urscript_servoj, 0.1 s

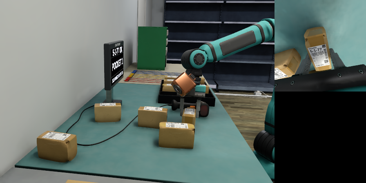R joints -47 -7 116 11 65 -61, 395 417 882, -5 20 -98, -97 -24 0, 51. Camera 143 1335 1219, 46 -85 -26, -88 -48 2
servoj([-0.8236, -0.1226, 2.0215, 0.1918, 1.1319, -1.0618])
rq_move(136)

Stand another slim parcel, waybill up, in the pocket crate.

servoj([-0.8239, -0.1292, 1.9964, 0.1889, 1.1641, -1.0548])
rq_move(145)
